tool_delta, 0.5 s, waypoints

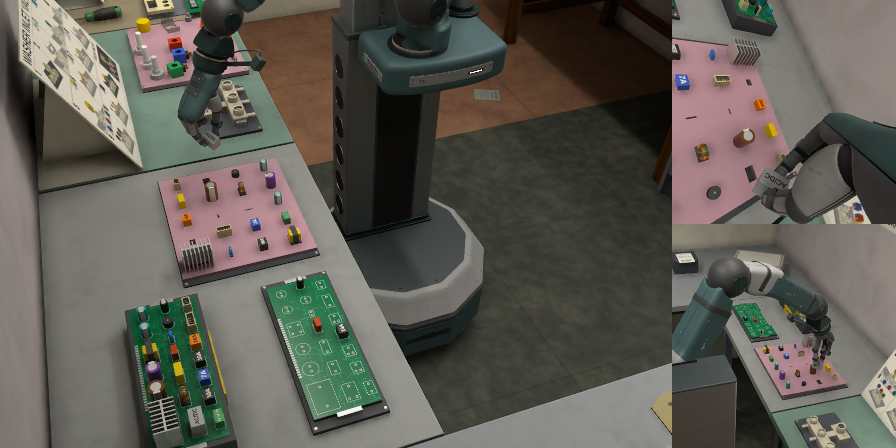R -249 797 1137, 9 97 21, -67 22 -71, 6, tips 15 31 124, 16 60 126, 7 44 64. Base. Camera 909, 0 67 74, 100 0 0

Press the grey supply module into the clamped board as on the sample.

R504481504527471435494t501513496i502488496m500501499 B500500500
